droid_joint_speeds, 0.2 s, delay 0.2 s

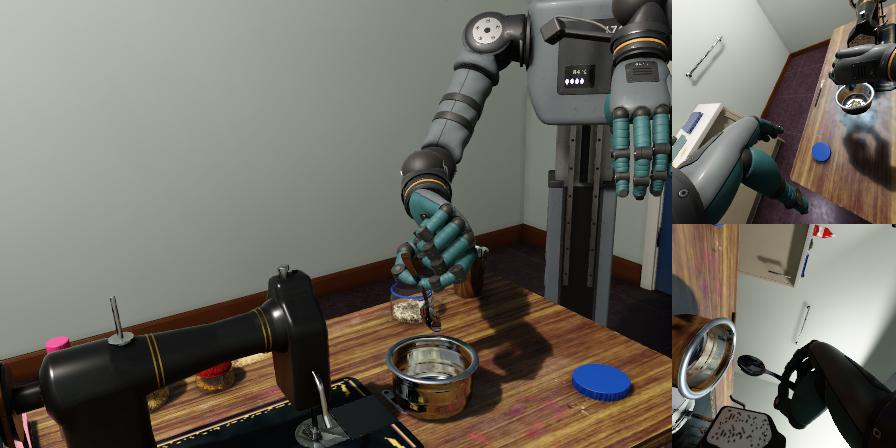R joints 33 19 -13 78 -146 32 101, 673 -213 164, 83 -37 -41, 45 88 12, 0, tips 18 37 105, 19 54 107, 6 45 63, -10 43 56, -22 42 51. L joints 87 21 -75 101 53 -95 72, 496 12 253, 0 0 -100, -100 0 0, 96, tips 15 12 123, 21 -106 124, 4 -106 125, -13 -107 122, -28 -104 102. Torso joints 716. Camera 1282 -79 450, -89 -32 -31, -32 95 -7

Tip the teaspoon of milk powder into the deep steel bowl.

[-0.07, 0.09, 0.05, 0.40, 0.25, 0.81, 0.31, 1.00, 0.000, 0.000, 0.000, 0.000, 0.000, 0.000, 0.000, 0.000, 0.000, 0.000, 0.000, 0.000, 0.000, 0.000, 0.000, 0.00, 0.00, 0.00, 0.00, 0.00, 0.00, 0.00, 0.00, 0.000, 0.000, 0.000, 0.000, 0.000, 0.000, 0.000, 0.000, 0.000, 0.000, 0.000, 0.000, 0.000, 0.000, 0.000, 0.000]
